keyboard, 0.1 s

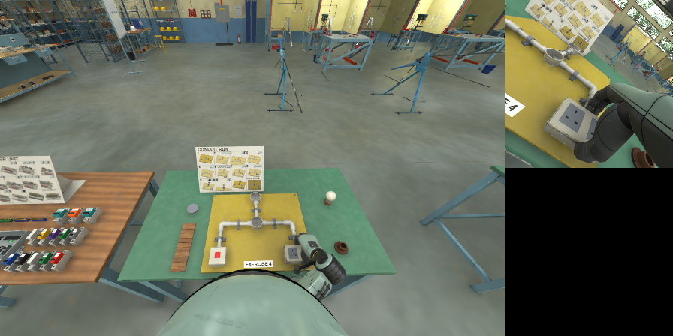R 232 846 283, 0 100 1, -2 -1 100, 69, tips 19 12 148, 31 100 149, 8 100 149, -13 52 67. Base. Head 0 45. Camera 891, 0 71 71, 100 0 0

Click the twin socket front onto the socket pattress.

> r3 x15
